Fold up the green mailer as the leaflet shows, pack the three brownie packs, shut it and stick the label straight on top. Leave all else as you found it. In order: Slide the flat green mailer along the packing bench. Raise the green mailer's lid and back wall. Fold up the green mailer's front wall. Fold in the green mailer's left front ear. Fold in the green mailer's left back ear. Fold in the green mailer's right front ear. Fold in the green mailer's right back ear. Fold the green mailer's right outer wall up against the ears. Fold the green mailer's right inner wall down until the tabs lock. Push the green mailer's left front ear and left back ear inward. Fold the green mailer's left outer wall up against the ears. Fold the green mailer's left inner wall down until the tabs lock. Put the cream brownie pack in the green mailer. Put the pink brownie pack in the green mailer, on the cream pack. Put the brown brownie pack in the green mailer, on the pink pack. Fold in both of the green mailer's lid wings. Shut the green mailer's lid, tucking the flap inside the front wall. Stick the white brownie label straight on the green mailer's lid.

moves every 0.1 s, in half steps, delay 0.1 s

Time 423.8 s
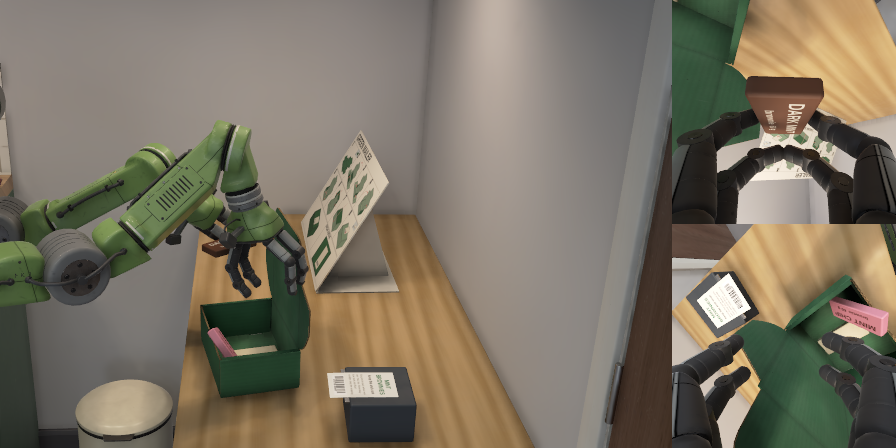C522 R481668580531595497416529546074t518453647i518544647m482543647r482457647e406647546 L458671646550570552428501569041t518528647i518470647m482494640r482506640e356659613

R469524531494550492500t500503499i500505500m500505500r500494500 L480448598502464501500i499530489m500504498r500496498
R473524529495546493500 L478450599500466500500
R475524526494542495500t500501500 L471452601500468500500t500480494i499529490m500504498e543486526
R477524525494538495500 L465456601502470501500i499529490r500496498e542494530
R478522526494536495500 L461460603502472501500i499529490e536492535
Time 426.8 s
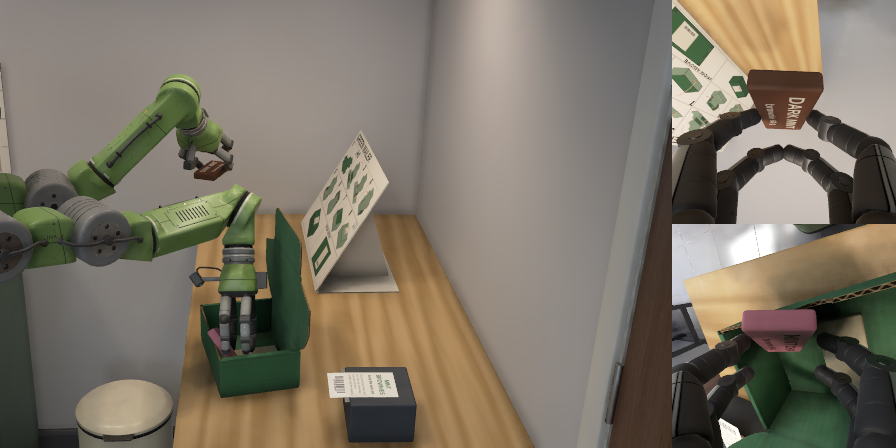C522 R467706591505589454504546589063t518461647i518539646m482540646r482460646e409640565 L442650697517569570403501523042t518528647i518470647m482494640r482506641e374650626

hold
R497498497
Rt500503500i500497500m500497500r500503500
Rt500508500i500492500m500492500r500508500
Rt500512500i500488500m500488500r500512500
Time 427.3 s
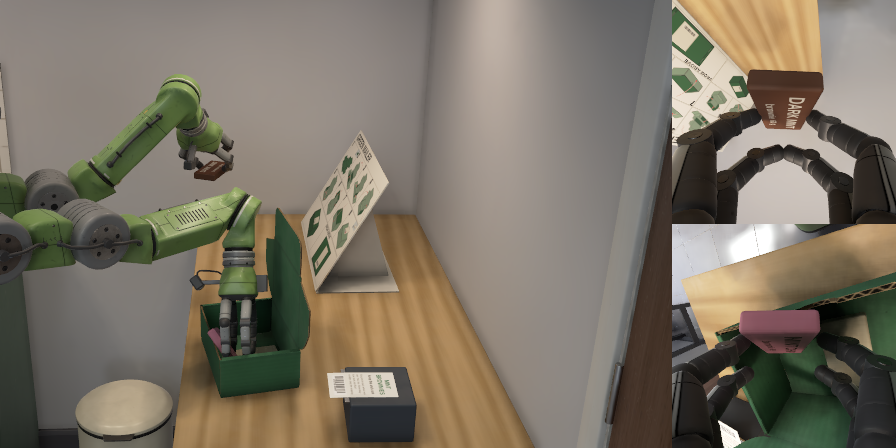C522 R467706590505589454504546589062t518461647i518539646m482539646r482460646e409641565 L443650697517569570403500523042t518528647i518470647m482494640r482506641e374650626

Rt500512500i500488500m500488500r500512500
Rt500503500i500496500m500496500r500504500
Rt500512496i500481495m500484495r500516495
Rt500523491i500466487m500470488r500530488
Rt500529488i500459481m500465483r500535483
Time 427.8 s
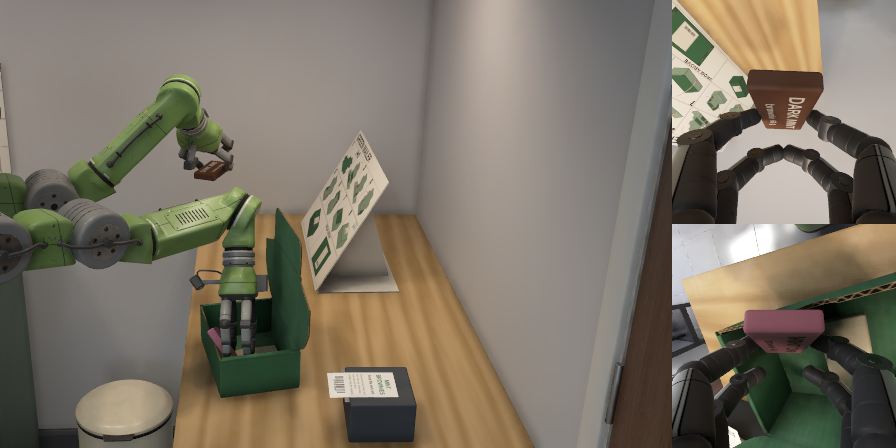C522 R467706590505589454504546589044t518471647i518530647m482524645r482475645e409641565 L443650697517569570403500523042t518528647i518470647m482494640r482506641e374650626

Rt500527489i500460482m500479490r500521490
Rt500529489i500459482m500488495r500512495
Rt500526491i500462485m500491497r500509497
Rt500524492i500465487m500493498r500507498
Rt500522494i500467489m500495499r500505499
Rt500520494i500470490m500497499r500503499
Rt500519495i500472492m500499500r500501500
Rt500517496i500475493m500501501r500499501
Rt500515496i500477494m500503501r500497501
Rt500514496i500479494m500504501r500496501
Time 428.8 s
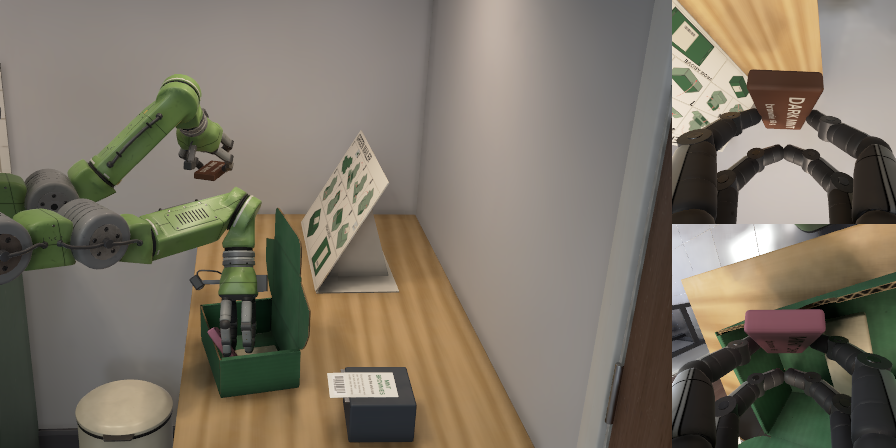C522 R467706590505589454504546589042t518472647i518530647m482507641r482493641e409641565 L443650697517569570403500523042t518528647i518470647m482494640r482506641e374650626

Rt500512497i500481496m500506502r500494502
Rt500511497i500483496m500506502r500494502
Rt500512497i500482496m500503501r500497501
Rt500513497i500481495m500499500r500501500
Rt500514496i500478494m500497499r500503499
R498498499m500497499r500503499
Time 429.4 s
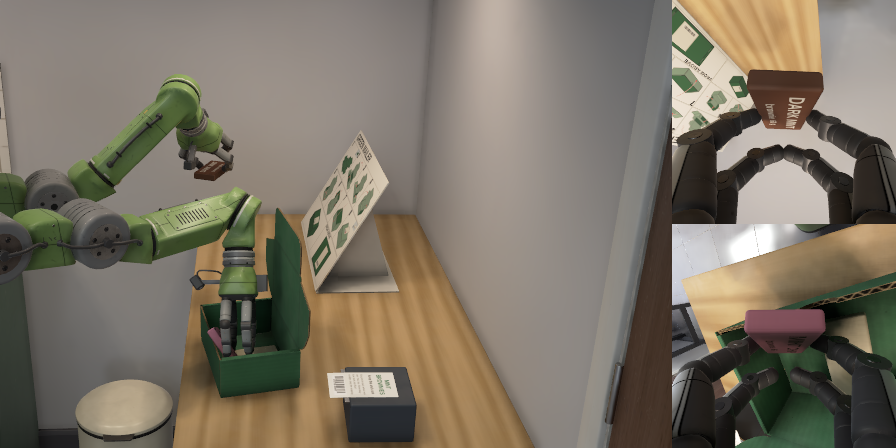C522 R467706590505589454504546589043t518472647i518530647m482513643r482487643e409641565 L443650697517569570403500523042t518528647i518470647m482494640r482506641e374650626

R500486503503500500500i500479494
R502476507504498498500i500479495
R504470511508494491500t500513496i500480495m500501500r500499500
R504472514511488483500
R504474514516484477500i500481495m500502501r500498501
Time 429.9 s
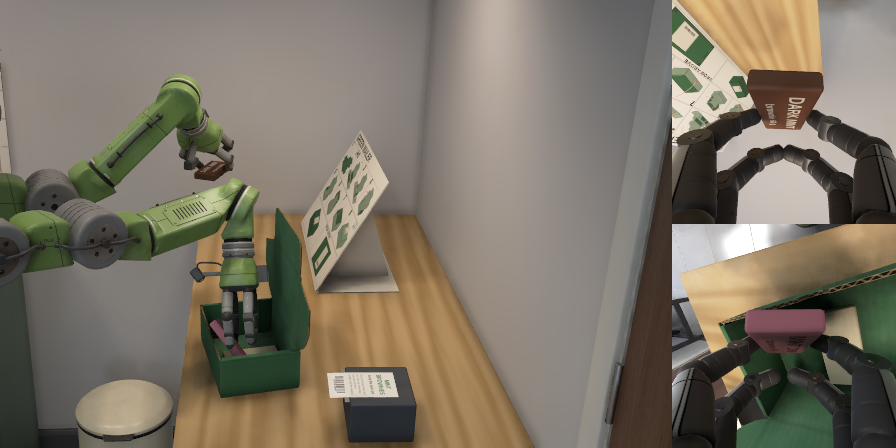C522 R468702593510590458503542591043t518472647i518530647m482511642r482489642e408641565 L443650697517569570403500523042t518528647i518470647m482494640r482506641e374650626

R503478513521482475500i500480495
R503482513522482474500i500479495m500499500r500501500
R503486513522480474500t500514496i500479494
R504492511522480471500
R504496511524478468500
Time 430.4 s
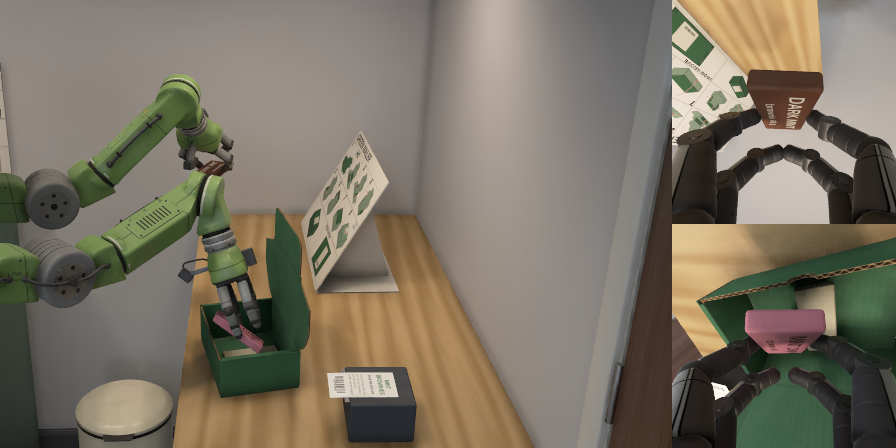C522 R470697597534591477496526596043t518472647i518530647m482512643r482488643e397654556 L442650697517569570403500523042t518528647i518470647m482494640r482506641e374650626

R502498510524478468500t500513497i500480495
R501498508526478469500m500501500r500499500
R502504510526478469500
R502508510524478471500i500481495m500502500r500498500
R502514507519482474500t500512496
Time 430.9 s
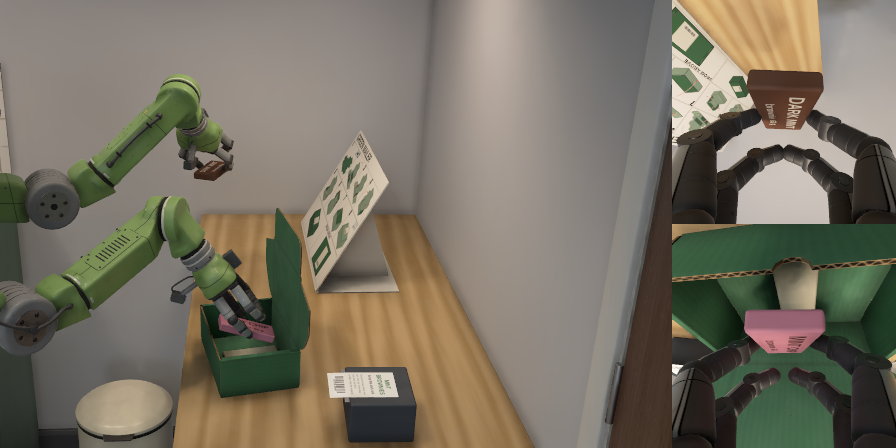C522 R472697602561578508479506598043t518472647i518530647m482512643r482488643e385668543 L442650697517569570403500523042t518528647i518470647m482494640r482506641e374650626

R502520507514488480500
R502534507509494489500t500513497i500480495m500499500r500501500
R503540505t500515496i500477493m500496499r500504499
R503540503t500517495i500474492m500494498r500506498
R500536500i500475493m500496499r500504499
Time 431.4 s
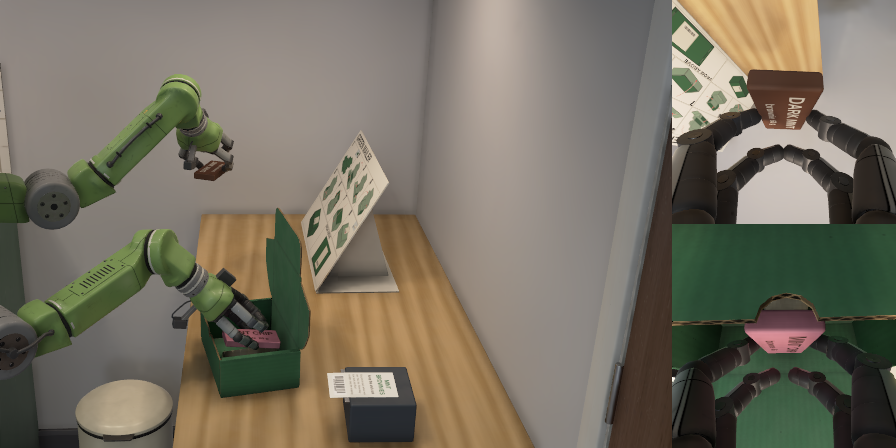C522 R473705604569570520472500596042t518472647i518530647m482511642r482489642e378675536 L443650697517569570403500523042t518528647i518470647m482494640r482506641e374650626

R498530499t500515496i500477494m500499500r500501500
R497526497t500514496i500479494m500503501r500497501
R497514497t500513497i500481495m500504502r500496502
Rt500512497i500482496m500505502r500495502
hold
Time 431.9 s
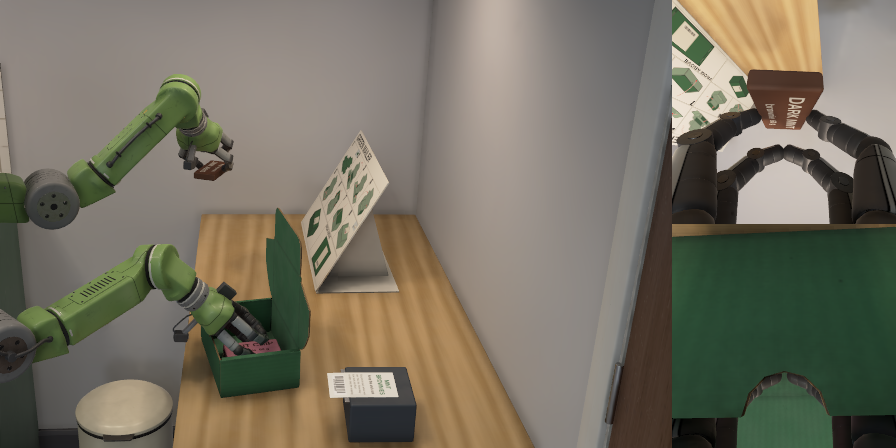C522 R474711604569569520472500596042t518472647i518530647m482510642r482490642e378676536 L442650697517569570403500523042t518528647i518470647m482494640r482506641e374650626

Rm500502500
Rt501509498i500486497 L501500490500502500500
Rt500503500i500495500m500499500r500501500 L513508451500512500500
R498502499t500499500i500501500r500501500 L526516407500522500500
Rt500499500i500501500m500501500r500499500 L529522391500528500500
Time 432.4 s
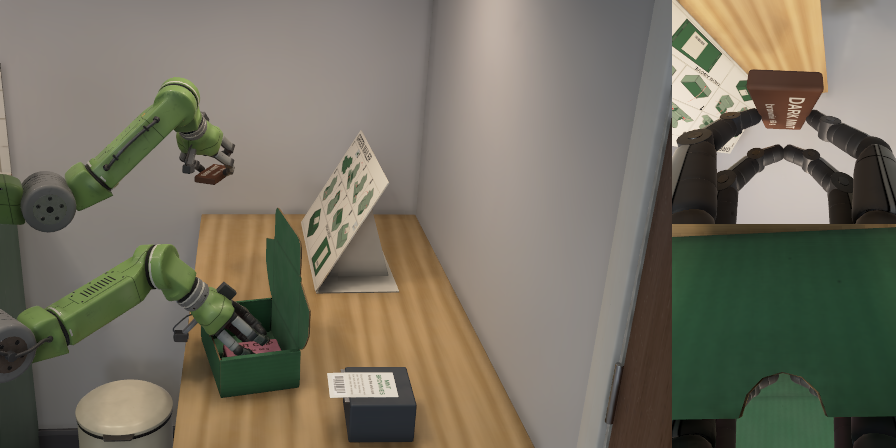C522 R474711605569569520472500596044t518471647i518531647m482513643r482487644e378676536 L445651691521569569404500529042t518528647i518470647m482494640r482506641e373651625

Rt500499500i500502500m500502500r500498500 L528524395500530500500
Rt500498500i500502500m500503500r500497500 L523526404500530500500
Rt500495500i500505500m500509501r500491501 L518528413499528502500
Rt500490499i500510499m500520502r500480502 L515532419499528502500
Rt500489499i500511499m500523502r500478502 L513532422498530499500
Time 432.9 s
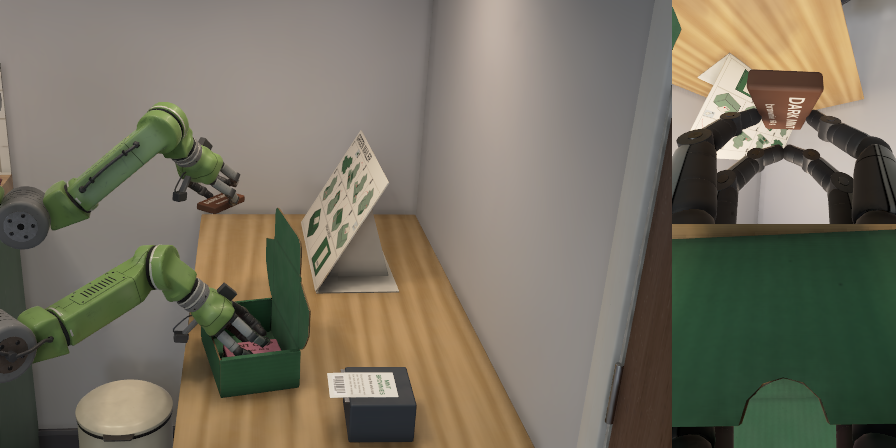C522 R474711605569570520472500596053t518466647i518535647m482519644r482481644e378676536 L452658665538569562415500552042t518528647i518470647m482494640r482506641e365656616

Rt500494500i500506500m500517502r500483502 L512532427498530499500
Rt500499500i500501500m500510501r500490501 L510530432500528500500
Ri500498500 L506520458500518500500
L501506483
L500500497
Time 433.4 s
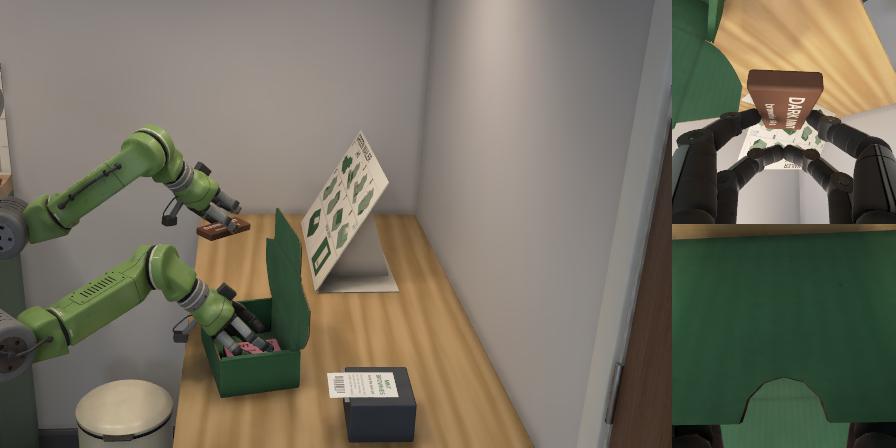C522 R474711604569570520472500596068t518459647i518542647m482540646r482460647e378676536 L455665650550569552428500569042t518528647i518470647m482494640r482506641e357660613

hold
R497494497
R498468496
R498440493 L498498496
R497420479 L500504487500504500500
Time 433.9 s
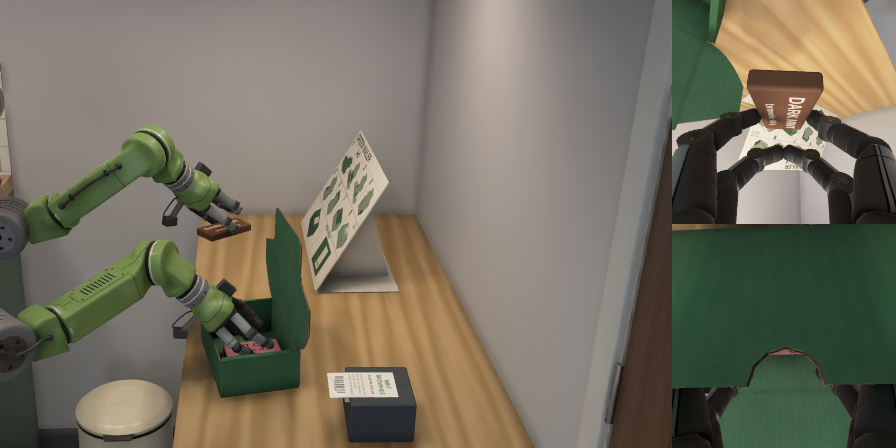C522 R474707604569570520472500596067t518459647i518542647m482541646r482459647e378676536 L455665650550569552428500569042t518528647i518470647m482494640r482506641e357660613

R494414461499496502500 L502512476500510500500
R496414439495484506500 L509524452500520500500
R500416425490468512500 L514536431500526500500
R511414421485450518500e541470485 L519540422500530500500
R525414427478438523500e579454499 L520540423500530500500
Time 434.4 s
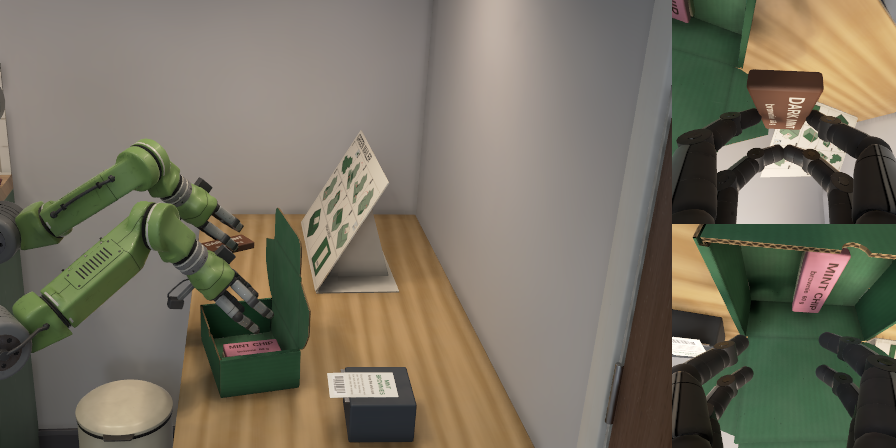C522 R473686591561575527457502590067t518459647i518542647m482541646r482459647e379672531 L458672639557569544439500579042t518528647i518470647m482494640r482506641e353662613

R543420437474430522500e607434509 L523540426500528500500e495520496
R553432446471426520500 L526542425500526500500
R560444453466426516500 L530540423498524499500
R562454460465426510500 L529536422498522499500
R561468470465426507500 L529532422498522499500
